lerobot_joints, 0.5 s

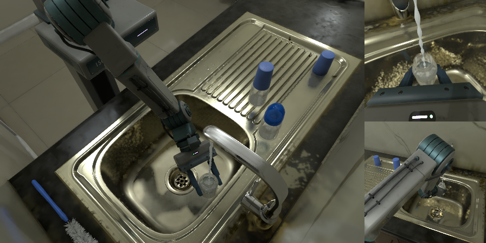R joints 27 67 23 104 19 -49 150, 699 -127 798, 77 -28 -56, -34 -94 1, 54. Torso joints 573. Camera 849 -334 1516, -41 37 -83, 74 67 -7
{"j1.pos": 26.6, "j2.pos": 67.3, "j3.pos": 23.2, "j4.pos": 103.7, "j5.pos": 18.9, "j6.pos": -49.1, "j7.pos": 150.5, "grip.pos": 49, "t1.pos": 573.2}

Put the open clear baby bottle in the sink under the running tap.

{"j1.pos": 30.6, "j2.pos": 69.7, "j3.pos": 24.6, "j4.pos": 109.1, "j5.pos": 21.3, "j6.pos": -58.8, "j7.pos": 152.3, "grip.pos": 43, "t1.pos": 571.5}
